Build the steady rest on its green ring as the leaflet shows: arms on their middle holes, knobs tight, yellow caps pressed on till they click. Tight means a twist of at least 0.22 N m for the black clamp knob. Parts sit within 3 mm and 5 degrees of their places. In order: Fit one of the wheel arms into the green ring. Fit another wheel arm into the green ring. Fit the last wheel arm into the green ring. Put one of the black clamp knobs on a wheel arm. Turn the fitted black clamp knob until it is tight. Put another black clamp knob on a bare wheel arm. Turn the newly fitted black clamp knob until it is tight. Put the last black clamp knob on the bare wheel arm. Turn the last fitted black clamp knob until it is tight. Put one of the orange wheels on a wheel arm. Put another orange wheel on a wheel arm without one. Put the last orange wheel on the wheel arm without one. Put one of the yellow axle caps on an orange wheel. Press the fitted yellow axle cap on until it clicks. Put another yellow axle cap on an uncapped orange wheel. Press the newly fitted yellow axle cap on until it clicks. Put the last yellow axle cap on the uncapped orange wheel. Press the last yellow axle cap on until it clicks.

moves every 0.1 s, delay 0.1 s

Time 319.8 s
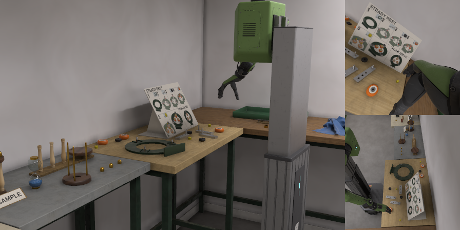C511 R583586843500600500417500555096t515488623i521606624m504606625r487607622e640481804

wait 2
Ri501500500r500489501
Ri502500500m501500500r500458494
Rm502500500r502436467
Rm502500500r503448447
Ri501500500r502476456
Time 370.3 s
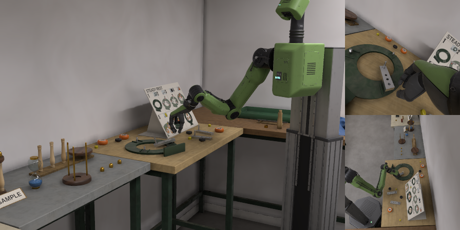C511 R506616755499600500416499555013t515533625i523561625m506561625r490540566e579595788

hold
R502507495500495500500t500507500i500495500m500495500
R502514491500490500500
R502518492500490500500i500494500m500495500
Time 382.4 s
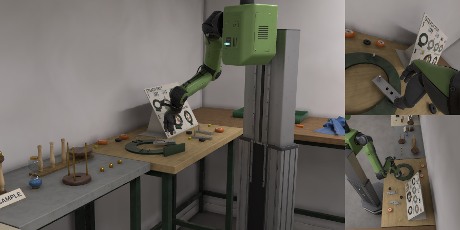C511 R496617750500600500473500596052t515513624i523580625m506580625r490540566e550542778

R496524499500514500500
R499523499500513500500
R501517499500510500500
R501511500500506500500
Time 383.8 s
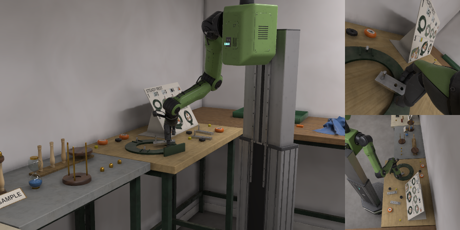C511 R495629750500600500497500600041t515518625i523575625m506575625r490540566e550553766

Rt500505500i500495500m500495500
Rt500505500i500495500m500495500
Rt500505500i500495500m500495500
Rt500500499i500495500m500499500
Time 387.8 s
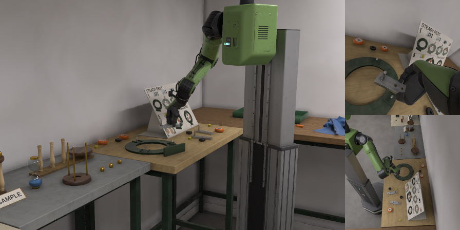C511 R500607750494600493460504592024t515526624i524565625m507566625r490542556e547527788

R500504499e500505500
R500512499e500513500
R500520500e501520500
R500524500e502523499
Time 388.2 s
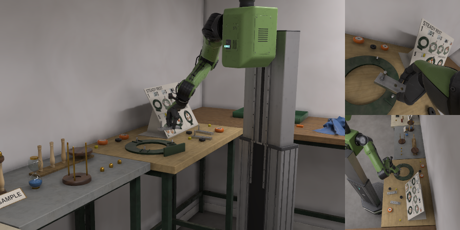C511 R500611750494600493460504592024t515526624i524565625m507566625r490542556e547529787

R500524499e501524499
R500520499e499521501
R501514499e498514501
hold
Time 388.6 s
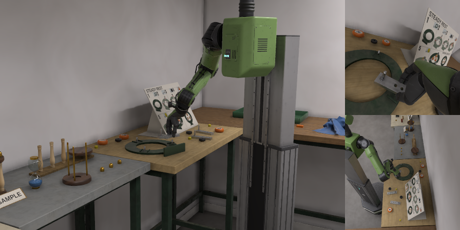C511 R500621750494600493460504592024t515526624i524565625m507566625r490542556e547540787

hold
hold
hold
hold
R500501500500501500500
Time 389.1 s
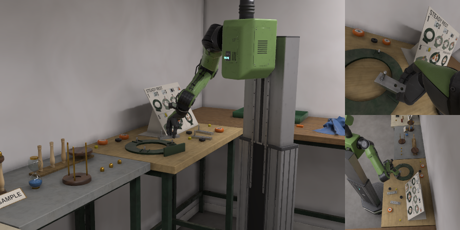C511 R500621750494600493460504592024t515526624i524565625m507566625r490542556e547541788

R499503500500503500500
R499505500500504500500
R500506499500504500500
R500505500500504500500
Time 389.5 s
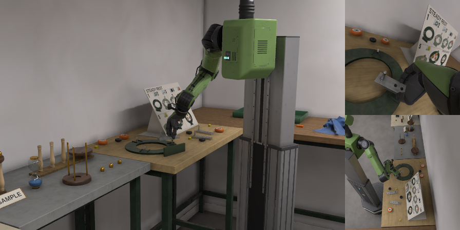C511 R500623750493600493463504593024t515526624i524565625m507566625r490542556e548543786

R500505500500504500500
R500505499500504500500
R500505500500504500500t503533487i497482493m498486494r500501500
R500505500500504500500
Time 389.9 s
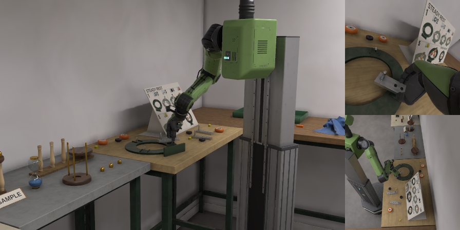C511 R500625750493600494469504595024t515526624i524565625m507566625r490542556e551547784

R500505500500504500500
R501505500500504500500
R501506499499504500500
R500505499499504500500
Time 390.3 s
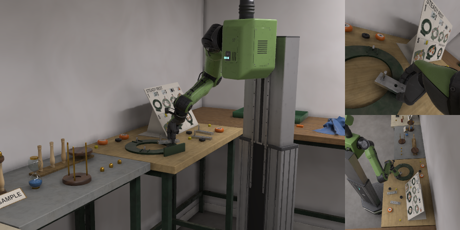C511 R500628750493600494475504597024t514526624i523565625m506566625r490543556e552551782

R500499500500500500500
hold
hold
hold
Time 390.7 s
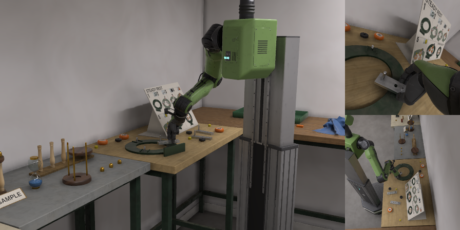C511 R500628750493600495476504597024t514526624i523565625m506566625r490543556e552551781

hold
hold
R500500499t503529490i498483494m500488496
Rt501514497i499492498m500494499
